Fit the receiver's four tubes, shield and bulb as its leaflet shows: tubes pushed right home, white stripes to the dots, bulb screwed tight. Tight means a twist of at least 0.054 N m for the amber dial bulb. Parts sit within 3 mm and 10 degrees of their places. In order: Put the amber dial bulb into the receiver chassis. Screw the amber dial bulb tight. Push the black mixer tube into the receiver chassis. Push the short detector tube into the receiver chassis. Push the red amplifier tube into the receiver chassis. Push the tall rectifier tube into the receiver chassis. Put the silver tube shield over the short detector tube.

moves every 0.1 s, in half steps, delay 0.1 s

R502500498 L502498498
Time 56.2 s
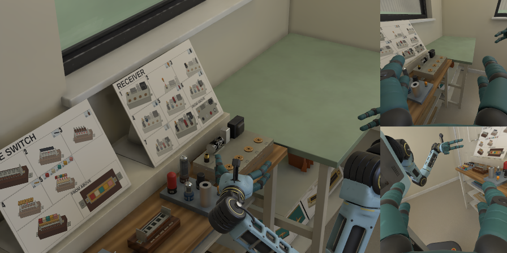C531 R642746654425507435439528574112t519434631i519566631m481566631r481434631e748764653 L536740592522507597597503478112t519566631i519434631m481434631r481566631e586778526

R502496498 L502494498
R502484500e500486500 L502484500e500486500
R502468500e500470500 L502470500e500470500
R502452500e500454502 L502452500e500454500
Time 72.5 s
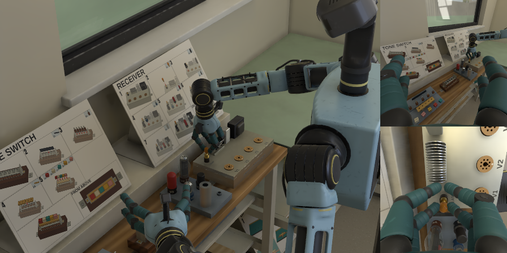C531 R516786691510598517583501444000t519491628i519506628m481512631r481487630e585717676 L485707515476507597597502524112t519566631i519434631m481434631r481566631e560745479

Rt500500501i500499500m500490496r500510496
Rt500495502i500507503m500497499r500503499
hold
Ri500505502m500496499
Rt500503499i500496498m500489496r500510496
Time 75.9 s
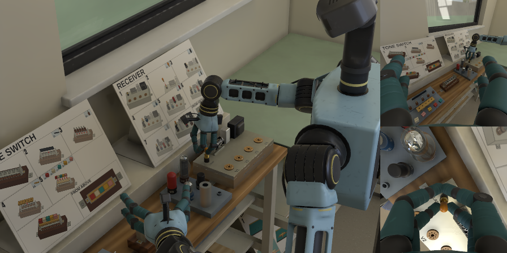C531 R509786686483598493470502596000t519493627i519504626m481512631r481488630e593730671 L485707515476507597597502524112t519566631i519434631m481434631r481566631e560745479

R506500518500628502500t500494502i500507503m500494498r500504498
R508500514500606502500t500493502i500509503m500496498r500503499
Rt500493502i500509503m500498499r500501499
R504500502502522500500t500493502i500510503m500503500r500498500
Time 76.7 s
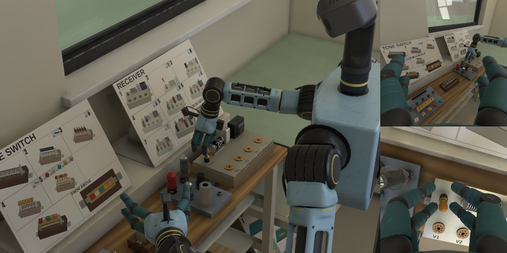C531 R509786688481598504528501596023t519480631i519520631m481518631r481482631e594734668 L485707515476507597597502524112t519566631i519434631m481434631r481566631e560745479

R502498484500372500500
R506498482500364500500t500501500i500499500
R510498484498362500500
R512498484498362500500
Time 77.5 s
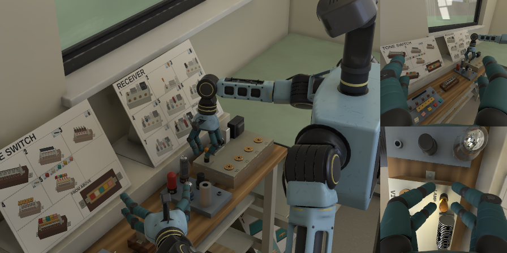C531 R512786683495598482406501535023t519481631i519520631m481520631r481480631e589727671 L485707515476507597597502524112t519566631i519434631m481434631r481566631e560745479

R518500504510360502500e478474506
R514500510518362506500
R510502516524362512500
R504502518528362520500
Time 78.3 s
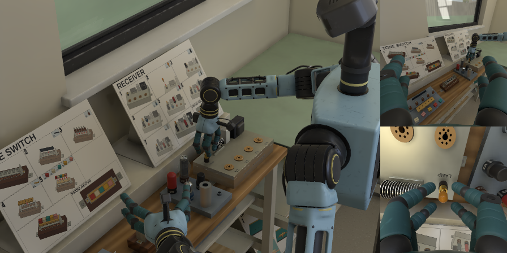C531 R513787687491600503466500406023t519481631i519520631m481520631r481480631e592723676 L485707515476507597597502524112t519566631i519434631m481434631r481566631e560745479

R488492494498360538500
R492492490494364532500t500503500i500496500m500496500r500504500
R496492488492380524500t500509500r500509500
R500494490494402516500t500504500i500496500m500496500r500504500
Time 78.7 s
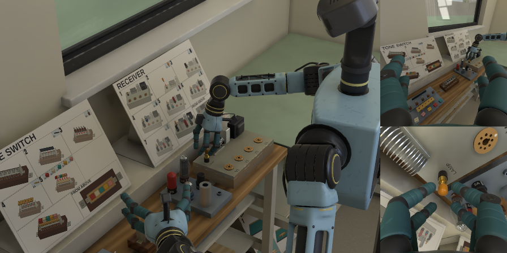C531 R510786686474596487542499409020t519482631i519518631m481518631r481482631e599722680 L485707515476507597597503524112t519566631i519434631m481434631r481566631e560745479

R502494492496434508500t500504500i500496500m500496500r500504500
Rt500498500i500496500m500496500r500504500
Ri500496500m500496500
Rt500502499i500497499m500497499r500503499
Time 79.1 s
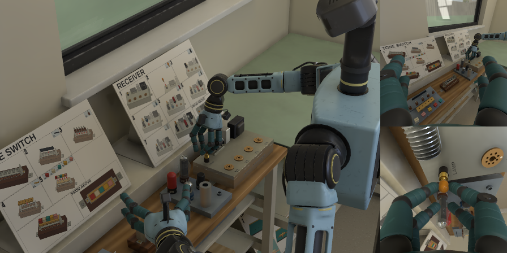C531 R510785684477594476572500430013t519485631i519514631m481514631r481488631e597721679 L485707515476507597597502524112t519566631i519434631m481434631r481566631e560745479

Rt500510496i500487494m500487494r500512494
Rt500517493i500477488m500478488r500521488
R500500502500512500500t500518492i500474486m500477487r500522487
R498498504500536500500i500474486
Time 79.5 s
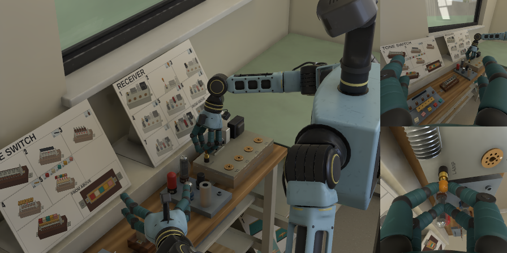C531 R510785684477594475572500431009t519488630i519512630m481506628r481495628e597721679 L485707515476507597597502524112t519566631i519434631m481434631r481566631e560745479

R498498506500568500500i500474485
R498498510500600500500e536500510
R498498512500624502500
R500498514500638502500
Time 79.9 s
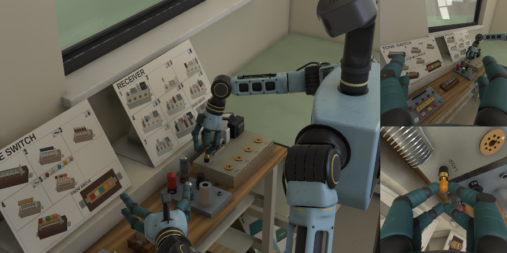C531 R509785686469594487539500408008t519488630i519513630m481506628r481495627e600722680 L485707515476507597597502524112t519566631i519434631m481434631r481566631e560745479

R502498514500644502500
R504498514500646502500
R508498514500648502500
R510498512500648502500
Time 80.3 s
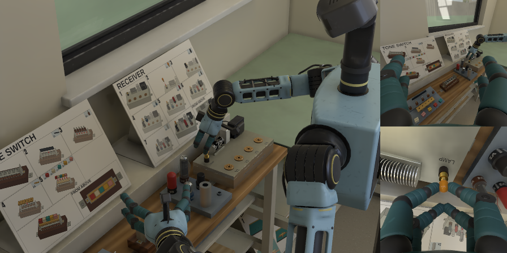C531 R510786689469594513461500408008t519488630i519512630m481506628r481495627e603723680 L485707515476507597597503524112t519566631i519434631m481434631r481566631e560745479

R514498510500648502500
R516498508502648500500
R516498506502648500500
R518498502502648500500
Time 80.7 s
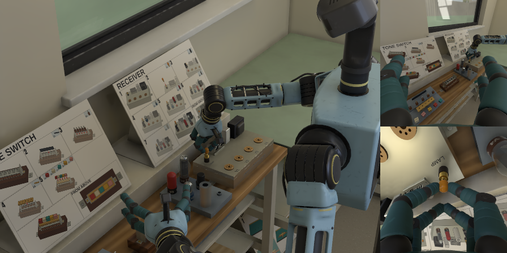C531 R512786691489594532406500467008t519488630i519512630m481506628r481495627e596728674 L485707515476507597597503524112t519566631i519434631m481434631r481566631e560745479

R518498498500648500500
R516498494500646500500
R514498492500646500500
R514498490500646498500
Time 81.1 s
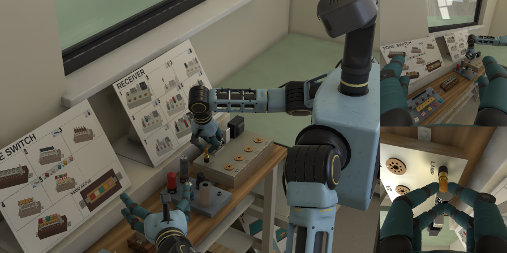C531 R515786691516594530412500548008t519488630i519512630m481506628r481495627e584730666 L485707514476507597597502524112t519566631i519434631m481434631r481566631e560745479

R512498486500648498500
R508498484500648498500
R506498484500638500500
R504498486500618500500
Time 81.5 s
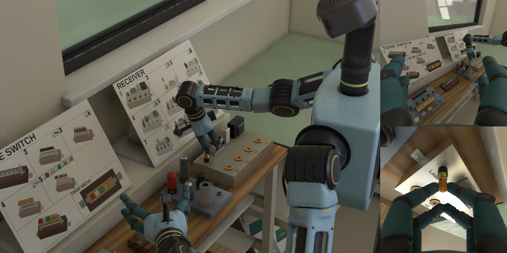C531 R517786688533594508476500597008t519487630i519511630m481506628r481495627e572725659 L485707514476507597597502524112t519566631i519434631m481434631r481566631e560745479

R502498490500584500500t500510496i500486494m500490495r500511495
R502498494500542500500t500501500i500499500m500499500r500501500
R502498498500500500500t500498500i500502500m500502500r500498500
R502498502500464502500t500496500i500504500m500504500r500496500
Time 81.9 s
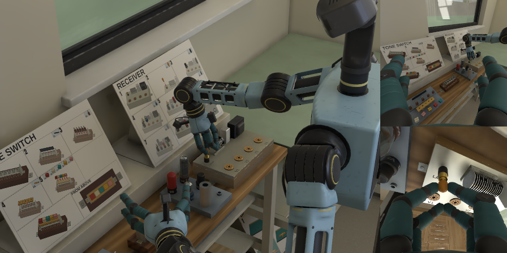C531 R517786687534594494519500598010t518486630i519513631m481507628r481494628e566720658 L485707515476507597597502524112t519566631i519434631m481434631r481566631e560745479

R502500508500430502500t500496500m500504500
R502500510500398500500t500497500r500497500e534530514
R500500512500376500500i500503500m500506501r500494501
R498500512500362498500i500503500m500507502r500492502
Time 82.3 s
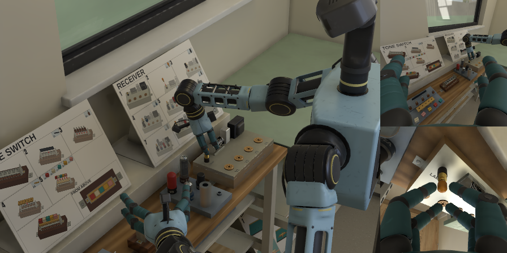C531 R517785689533594508479499598018t518482630i519516630m481511628r481490628e569723658 L485707515476507597597502524112t519566631i519434631m481434631r481566631e560745479

R496500510498358498500t500499500m500507502r500492502
R494500508498356498500m500505502r500494502
R490500506498356498500
R490500504500356500500t500499501i500501501m500502501r500498501
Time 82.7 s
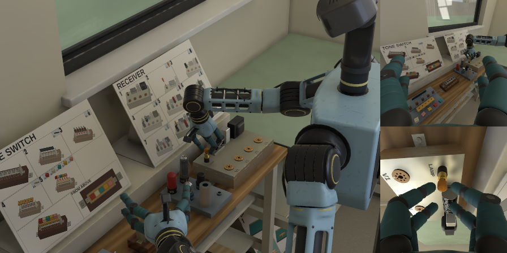C531 R515785691518594529415500552021t518481630i519518630m481518630r481482630e580729664 L485707515476507597597502524112t519566631i519434631m481434631r481566631e560745479

R488500502500358500500
R488500498500358500500
R488500496500356500500m500501500r500499500
R488498494500356500500
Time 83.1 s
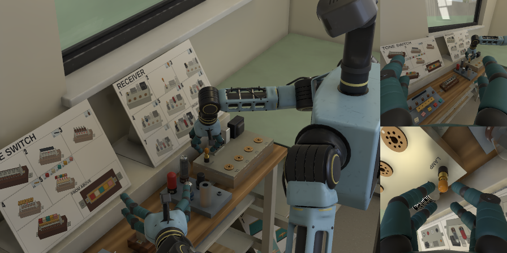C531 R512786691491594533403500474023t518480631i519519631m481519631r481481631e592729671 L485707515476507597597502524112t519566631i519434631m481434631r481566631e560745479

R490500492498356500500
R492498490498358500500
R494498488498358502500
R496496488498358502500
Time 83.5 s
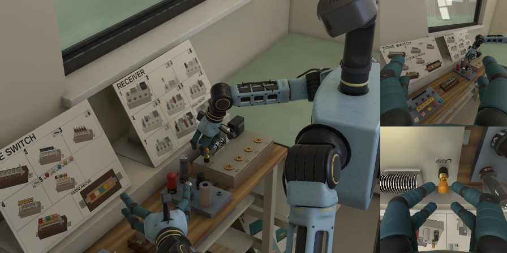C531 R510786689471594516453501412023t518480631i519519631m481520631r481480631e601726678 L485707515476507597597503524112t519566631i519434631m481434631r481566631e560745479

R500496488498356502500
R502496488498356502500
R504496488498366504500t500506500i500494500m500495500r500505500
R506496488498384504500
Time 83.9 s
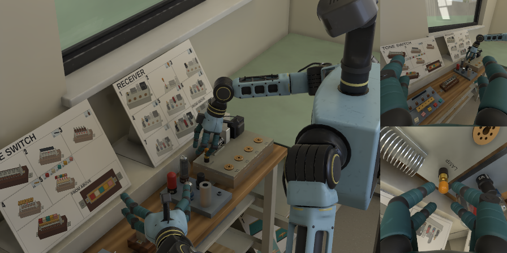C531 R510786686469594489532500405023t518480631i519519631m481520631r481480631e602722680 L485707515476507597597503524112t519566631i519434631m481434631r481566631e560745479

R504496490500414504500t500506500i500494500m500495500
R504496496500448502500t500505500i500495500m500495500r500505500
Ri500499499m500495500r500505500
Rt500503499i500495498m500497499r500503499
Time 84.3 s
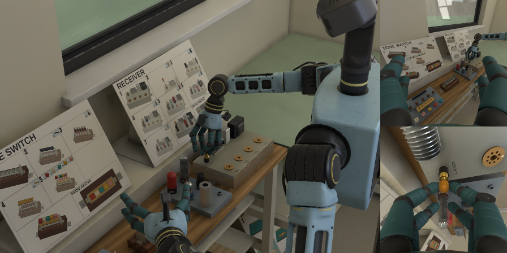C531 R510786684476594476571500429012t518487632i519515632m481514631r481486631e597721679 L485707515476507597597502524112t519566631i519434631m481434631r481566631e560745479

Rt500510495i500483492m500488494r500512494
Rt500516492i500474487m500480489r500520489
R502498500500504500500t500518491i500472485m500478488r500521488
R500498502500524500500t500518491i500471484m500482489r500518490
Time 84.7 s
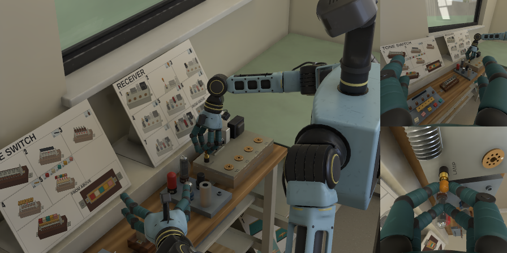C531 R510786684476594475572500431008t518488631i519513631m481505628r481494627e597721679 L485707515476507597597502524112t519566631i519434631m481434631r481566631e560745479

R500498504502550500500
R498498508502586500500e532498510
R498498510500614500500
R498498512500632502500
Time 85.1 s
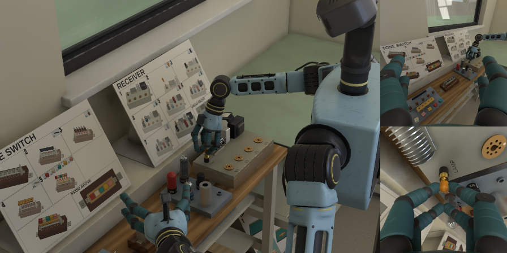C531 R510786685470594484547500412008t518489631i519513631m481505628r481495627e600721680 L485707515476507597597502524112t519566631i519434631m481434631r481566631e560745479

R502498514500642502500
R504498514500646502500
R506498514500646502500
R508498512500646502500
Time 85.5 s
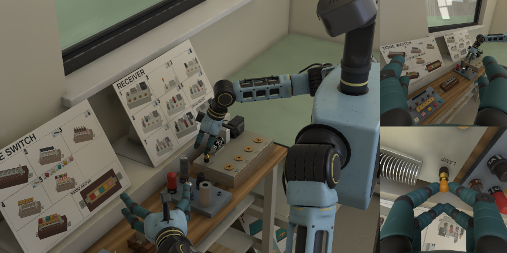C531 R509786689468594510470500405008t518489631i519513631m481505628r481495627e603723680 L485707515476507597597502524112t519566631i519434631m481434631r481566631e560745479

R512498510500648502500
R514498508500648502500
R516498506502648500500
R516496502502648500500
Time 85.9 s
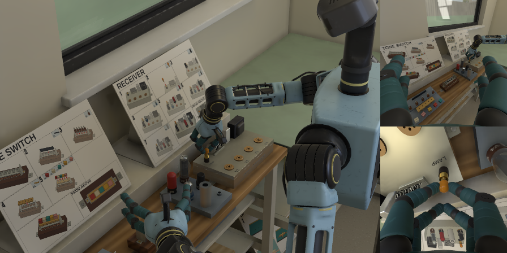C531 R512786691485594530410500457008t519489631i519513631m481505628r481495627e597727675 L485707515476507597597503524112t519566631i519434631m481434631r481566631e560745479

R516498500502648500500
R516498496500648500500
R516498494500648500500
R514498490500648500500
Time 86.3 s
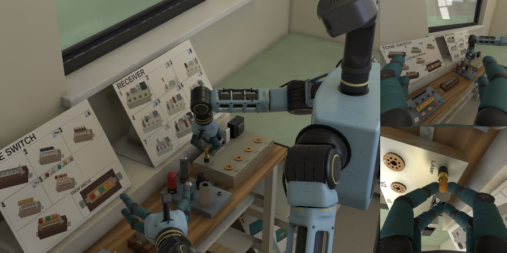C531 R515786691513594531408500538008t519488631i519512631m481505628r481495627e585730667 L485707514476507597597502524112t519566631i519434631m481434631r481566631e560745479

R512496488500646498500
R510498486500646498500
R508498484500644500500
R504498484500628500500
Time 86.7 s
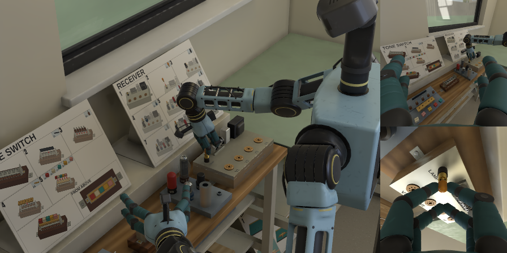C531 R517786689532594512466500594008t518487631i519511631m481505628r481495627e573726660 L485707514476507597597502524112t519566631i519434631m481434631r481566631e560745479

R502498486500604500500t500516493i500479489m500485492r500514492
Rt500506498i500491497m500494498r500506498
R502496496500522500500t500499500i500501500m500501500r500499500
R502498502500480502500t500497500i500503500m500503500r500497500
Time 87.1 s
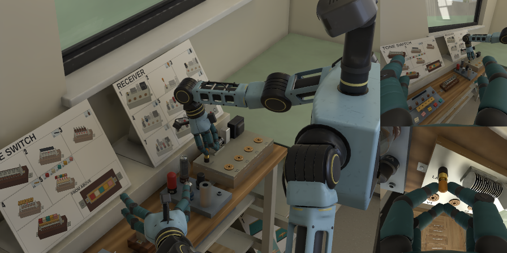C531 R517786687534594494518499598009t518487631i519512631m481506628r481494628e566720657 L485707515476507597597502524112t519566631i519434631m481434631r481566631e560745479

R502498506498448502500t500495500i500504500m500505500r500495500
R502498508498414500500t500494499i500507499m500508501r500492501e528526510
R502498510500386500500t500496500i500505500m500509502r500491502
R500500512500368500500t500499500m500508502r500492502
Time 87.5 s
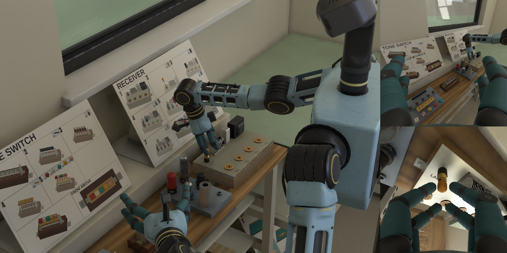C531 R517786688534594505487500599020t518481631i519517631m481512629r481488628e568722658 L485707515476507597597502524112t519566631i519434631m481434631r481566631e560745479

R498502510500360500500m500506502r500495502
R494502510500358498500r500497501
R492500508500358498500r500498501
R490500506500356498500
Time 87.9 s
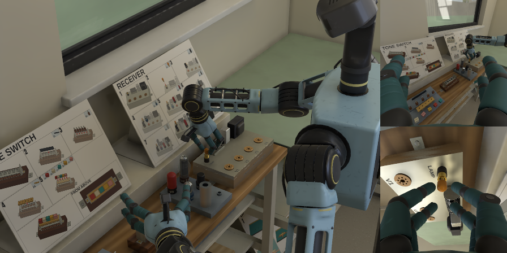C531 R515786691520594528421499561022t518481631i519519631m481518631r481482630e579729663 L485707515476507597597502524112t519566631i519434631m481434631r481566631e560745479

R488500502500356498500m500501500e573498551
R488500500500356498500e571488551
R488500496498356500500
R488500494498356500500
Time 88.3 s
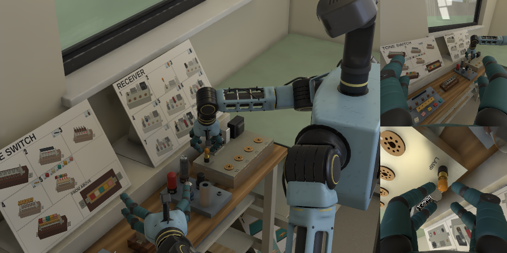C531 R512786691495594534401500484022t518481631i519519631m481519631r481481631e590729671 L485707515476507597597502524112t519566631i519434631m481434631r481566631e560745479

R490498492498358500500
R492498490500358500500
R494498488498358502500
R496498488498356502500
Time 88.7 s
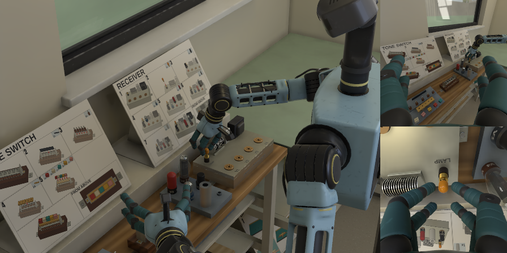C531 R510786689473594519444501417022t518481631i519519631m481520631r481481631e600726677 L485707515476507597597502524112t519566631i519434631m481434631r481566631e560745479

R498496488498356502500
R500496488498356502500
R502496488498360502500t500505500i500495500m500496500r500504500
R504496488498376504500
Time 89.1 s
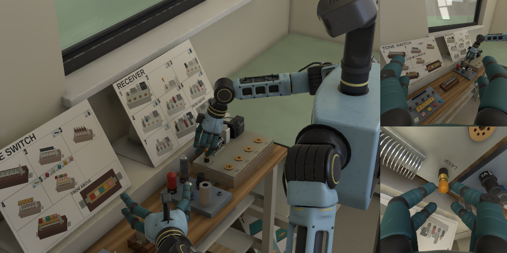C531 R510786686468595493522500403022t518481631i519519631m481519631r481481631e603722680 L485707515476507597597503524112t519566631i519434631m481434631r481566631e560745479

R504496490498396504500t500505500i500495500m500496500r500505500
R504496494500432502500t500505500i500495500m500496500r500505500
R504498496500464502500i500495500m500496500r500505500
Rt501500500i500499500m500496500
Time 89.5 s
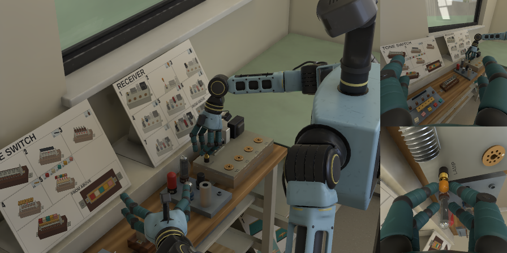C531 R510786685476594476569500428012t518487631i519515632m481515631r481486631e597721680 L485707515476507597597502524112t519566631i519434631m481434631r481566631e560745479

Rt500504498i500493497m500496498r500504498
R502498500500498500500t500511495i500482492m500486494r500514494
Rt500518491i500473485m500478487r500522487
R502498500t500519491i500471484m500478488r500522487
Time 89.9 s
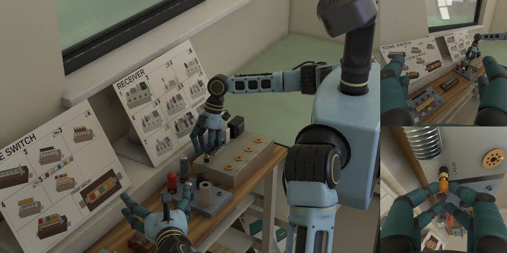C531 R510786684476594475572500431009t519488631i519513631m481507628r481494628e597721679 L485707515476507597597502524112t519566631i519434631m481434631r481566631e560745479

hold
Ri500471484
hold
R502496500
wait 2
R500496502500526500500
R498496504502554500500t500519491i500470482m500480488r500520488
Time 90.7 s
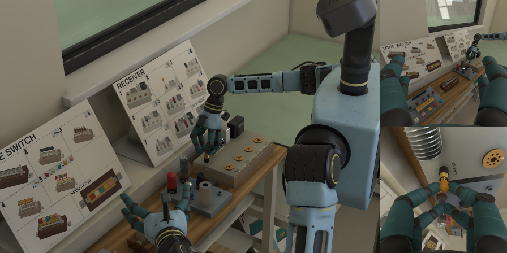C531 R510786684476594475572500430008t519489630i519513631m481506628r481495628e597721679 L485707515476507597597502524112t519566631i519434631m481434631r481566631e560745479

R498496508502590500500
R498496512500618500500
R500496514500636500500
R502496514500642502500
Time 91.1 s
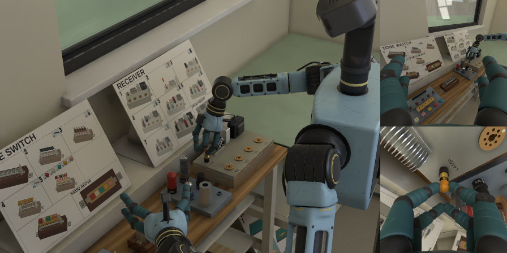C531 R509786686468594491528500404008t519489630i519513631m481506628r481495628e601721680 L485707515476507597597502524112t519566631i519434631m481434631r481566631e560745479

R504496514500646502500
R506496514500646502500
R510496514500648502500
R512496510500648502500e450522469
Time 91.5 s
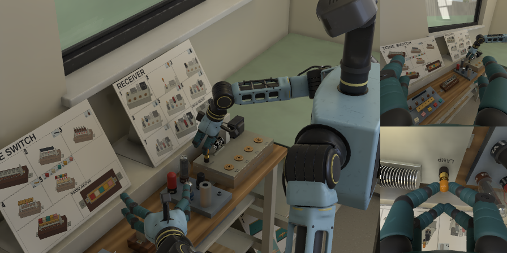C531 R510786689471594517450500414008t519489630i519513631m481506628r481495628e602724679 L485707515476507597597503524112t519566631i519434631m481434631r481566631e560745479

R514496508502648500500e440520463
R516496506502648500500e430518459
R516496502502648500500e424514453
R516496500500648500500
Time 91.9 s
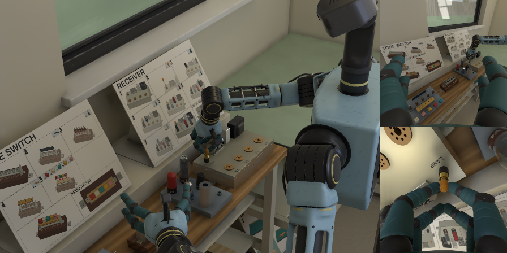C531 R512786691493594533402500479008t519489630i519513631m481506628r481495628e594728674 L485707515476507597597502524112t519566631i519434631m481434631r481566631e560745479

R516496496500646500500
R514496492500646500500
R514496490500646500500
R512496488500648500500i501471483
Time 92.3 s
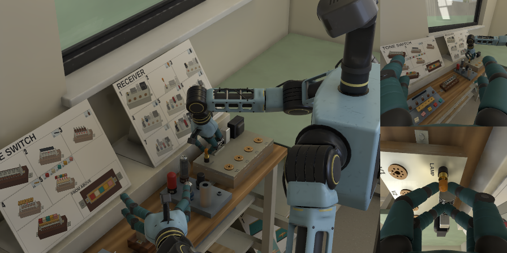C531 R516786691519594528419500558008t519488631i519511631m481506628r481495628e582729666 L485707514476507597597502524112t519566631i519434631m481434631r481566631e560745479

R508496484500648498500i501472484
R506496484500644498500
R502498482500626500500i501474485
R498498484500602500500
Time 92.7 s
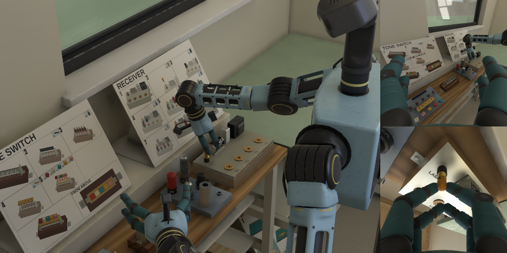C531 R518786688534594505487500599006t517486631i519509630m481506628r481495628e570723659 L485707515476507597597503524112t519566631i519434631m481434631r481566631e560745479

R496498488500566502500
Ri501476486
Ri501477487m500481489r500519489
Rt502518491i501478488m500482490r500518490
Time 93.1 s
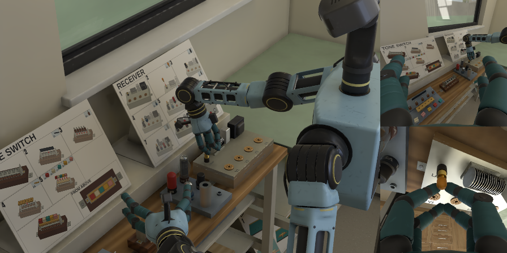C531 R518786686534594493523499597004t517488631i519509630m481506628r481495628e567719658 L486707515476507597597503524112t519566631i519434631m481434631r481566631e560745479

Rt502517491i501479488m500483490r500517490
Rt502516492i500480490m500484492r500516491
R492496500t501509496i500490495m500492496r500508496
R492494500t500500501i500499500m500499500r500500499
Rt500498500i500502500m500502500r500498500
R492494500t500496500i500504500m500504500r500496500
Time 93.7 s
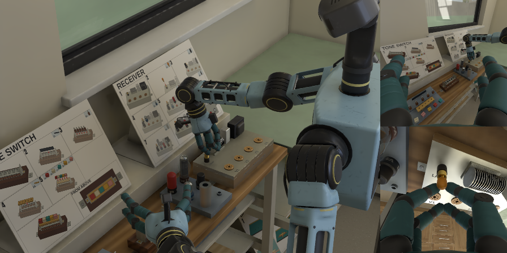C531 R518786686534594492524499597008t517487632i519511631m481507628r481494628e567720658 L485707515476507597597503524112t519566631i519434631m481434631r481566631e560745479

Rt501494499i500507500m500507501r500492501
Rt502495499i500507500m500508502r500491502
Rm500508502r500491502
Rt501499500m500506502
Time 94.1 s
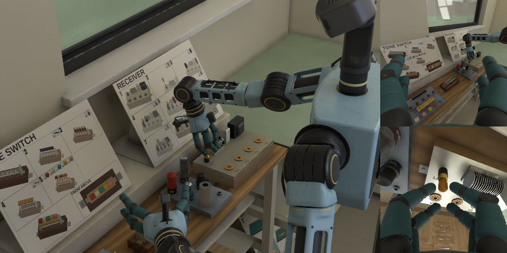C531 R516785687533594492524500597021t518480631i519518631m481514629r481486629e566719658 L485707515476507597597502524112t519566631i519434631m481434631r481566631e560745479

Ri500501500m500504501r500496501
Rm500503501r500497501
hold
R504500498
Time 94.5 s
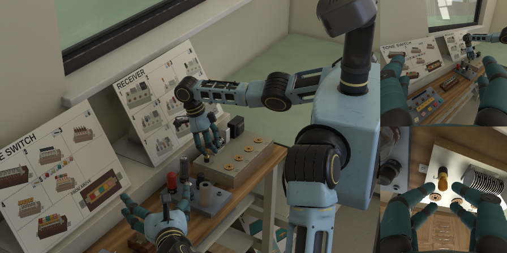C531 R517785687533594492524500597023t518480631i519519631m481518631r481482631e567719658 L485707515476507597597502524112t519566631i519434631m481434631r481566631e560745479

hold
hold
hold
hold
R498480500
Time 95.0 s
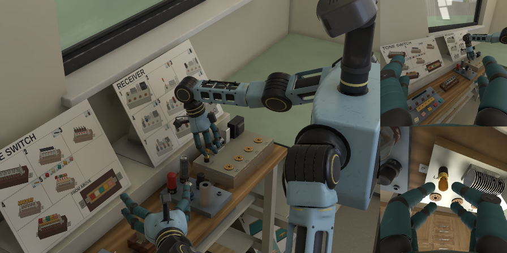C531 R517785686533594492524500597023t518480631i519519631m481519631r481481631e567720658 L485707515476507597597502524112t519566631i519434631m481434631r481566631e560745479

R490460502500498500500
R482440504500484498500
R476436502502464494500
R478452496506432490500
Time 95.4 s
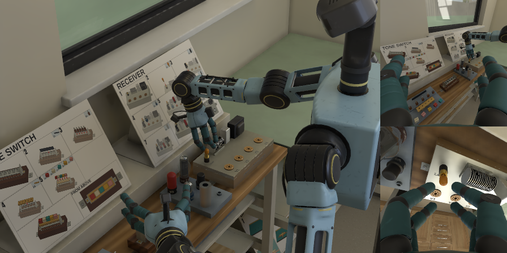C531 R515779687534594494519500598023t518480631i519519631m481519631r481481631e566717658 L485707515476507597597503524112t519566631i519434631m481434631r481566631e560745479

R484476490510404488500t500494500i500506500m500506500r500494500
R490494482512386486500i500507500m500507500r500493500e524544498
R494506478512378486500i500506500
R498510474514374486500
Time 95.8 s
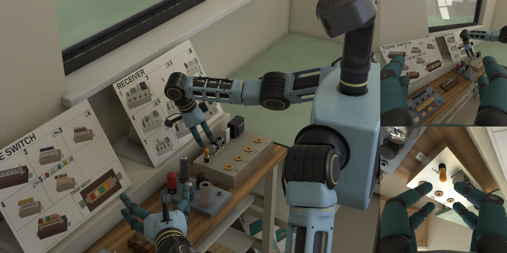C531 R511775686537591518467494594033t518475631i519524631m481524631r481476631e564718656 L485707514476507597597502524112t519566631i519434631m481434631r481566631e560745479

R500512470514374486500
R502512466516374488500
R504514462516374490500
R508514458518374494500
